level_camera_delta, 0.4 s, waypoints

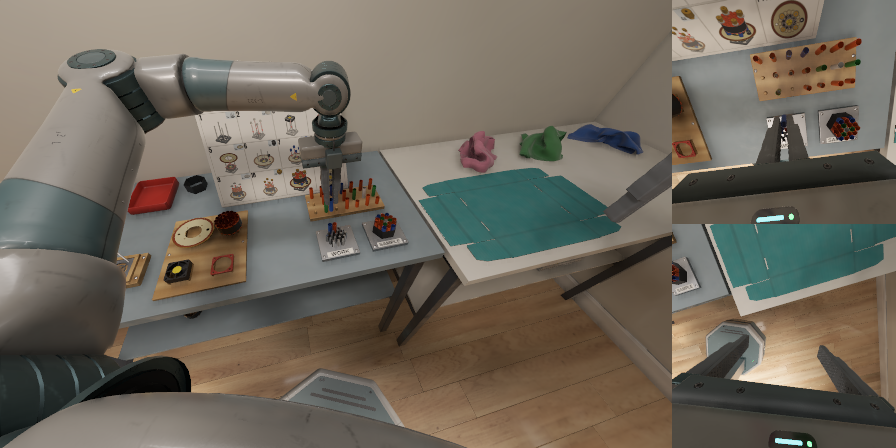R 499 247 226, 0 100 0, 98 0 -19, 128. L -14 399 437, -1 100 1, 97 0 23, 11. Base. Head 11 49. Camera 511, 0 75 66, 100 0 0

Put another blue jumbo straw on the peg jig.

R500500500500500500500 L524512468499500499496 B500500500
